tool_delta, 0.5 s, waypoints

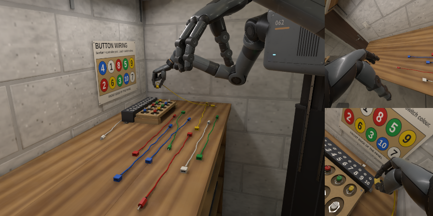R -33 235 1365, -15 99 -6, -97 -14 18, 1, tips 12 35 123, 25 60 125, 6 45 63, -14 43 56. L 88 37 482, 0 100 0, 92 0 40, 96, tips 17 13 122, 29 -106 123, 6 -107 125, -18 -107 121. Base. Camera 1226, -1 27 96, 100 2 0

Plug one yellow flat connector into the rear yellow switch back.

R524475499479473439499t507522492i498479491m500500501r500500500 L500500500 B500500500
